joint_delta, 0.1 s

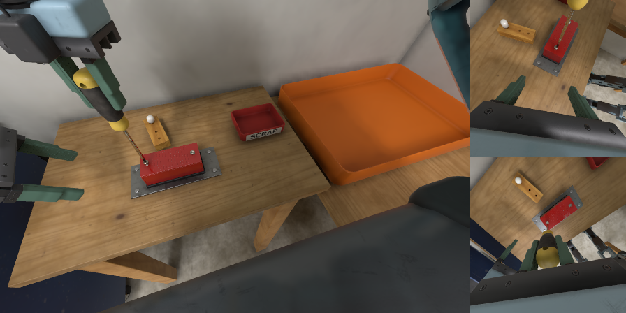R joints 159 -8 -110 67 134 -86 91, 475 92 224, 1 -2 -100, -41 -91 1, 31. L joints 142 68 -108 123 113 -56 -26, 452 207 107, 14 -55 -82, -97 -26 1, 85. Torso joints 367. Base. Camera 198 -22 399, 56 -17 -81, -30 -96 0

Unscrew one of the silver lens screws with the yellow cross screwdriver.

R488498509491491488751469 L498500499500499502499500 T501 B500500500
